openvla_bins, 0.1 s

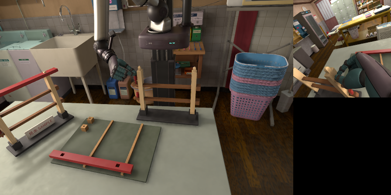R -59 -103 805, 88 46 7, -22 56 -80, 0, tips 23 40 124, 21 52 124, 5 36 72, -10 40 67, -21 39 59. Base. Camera 590, -8 -83 -55

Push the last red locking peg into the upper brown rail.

128 129 129 128 128 128 0 128 128 128 128 128 128 128 128 128 128 128 128 128 128 128 128 128 128
